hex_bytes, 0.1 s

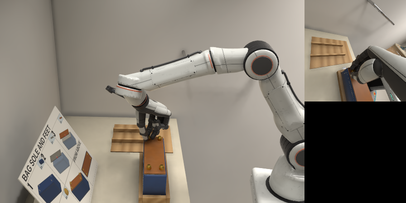R 11 722 1156, -2 100 1, 66 0 75, 5, tips 20 53 176, 34 79 178, 9 80 178, -14 58 89, -30 56 81. Base. Camera 862, 2 45 89, 100 -4 0

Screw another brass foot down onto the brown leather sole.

7FE80D7EF7F07FC821F7D7F57D080C7F580E80D80081A80D8008008187FF7F6817800800800
